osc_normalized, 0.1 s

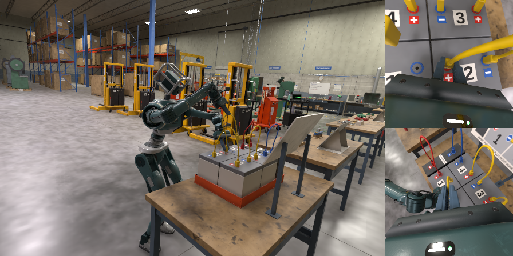R 528 -118 482, 50 49 -72, 69 -72 -1, 6. L 538 -103 244, 49 -41 -77, -66 -75 -2, 19. Base. Camera 813 -1450 665, -35 91 -22, 92 38 7

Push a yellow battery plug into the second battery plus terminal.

[0.000, 0.000, 0.000, 0.000, 0.000, 0.000, 0.99, -0.001, 0.001, -0.003, 0.000, 0.000, 0.000, 0.99, 0.000, 0.000, 0.000]
